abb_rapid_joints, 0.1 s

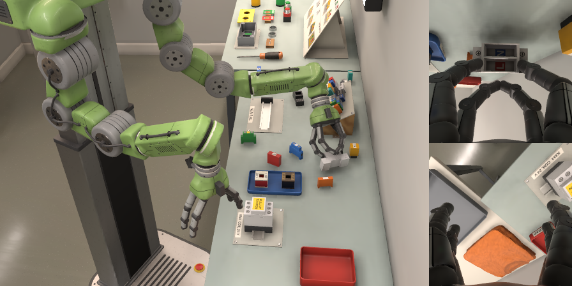R joints 1 -20 88 47 113 155 42, 486 -206 193, 0 0 -100, 35 94 0, 126, tips 18 -74 147, 18 74 147, -18 74 147, -18 -74 147. L joints 31 7 31 58 75 -99 -135, 607 309 72, 52 -50 -69, 69 72 0, 45, tips 18 30 146, 18 -31 146, -18 -5 146, -18 5 146. Torso joints 795. Base. Camera 1037 -947 1142, -46 64 -62, 84 53 -7
T_ROB_R: MoveAbsJ [1.3,-19.6,88.1,47.2,113.5,155.5,42.4], vmax, fine, tool0;
T_ROB_R: g_MoveTo 126.1;
T_ROB_R: Set_thumb [18.4,-73.9,146.7];
T_ROB_R: Set_index [18.4,73.7,146.7];
T_ROB_R: Set_middle [-18.4,73.7,146.7];
T_ROB_R: Set_ring [-18.4,-73.7,146.7];
T_ROB_L: MoveAbsJ [30.9,7.1,30.7,57.7,75.3,-99.4,-135.0], vmax, fine, tool0;
T_ROB_L: g_MoveTo 45.1;
T_ROB_L: Set_thumb [18.5,29.7,145.8];
T_ROB_L: Set_index [18.4,-31.4,145.7];
T_ROB_L: Set_middle [-18.4,-4.5,145.5];
T_ROB_L: Set_ring [-18.4,4.6,145.6];
Set_torso [795.4];
Set_base [0.0,0.0,0.0];

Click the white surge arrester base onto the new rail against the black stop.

T_ROB_R: MoveAbsJ [1.3,-19.5,88.0,47.2,113.5,155.5,42.4], vmax, fine, tool0;
T_ROB_R: Set_index [18.4,73.6,146.7];
T_ROB_R: Set_ring [-18.4,-73.6,146.7];
T_ROB_L: MoveAbsJ [24.4,11.9,34.6,54.3,64.4,-112.1,-124.6], vmax, fine, tool0;
T_ROB_L: g_MoveTo 30.1;
T_ROB_L: Set_thumb [18.4,-1.6,133.5];
T_ROB_L: Set_index [18.4,13.0,125.8];
T_ROB_L: Set_middle [-18.4,34.3,115.6];
T_ROB_L: Set_ring [-18.4,-34.9,114.9];
Set_base [-0.1,0.0,0.0];
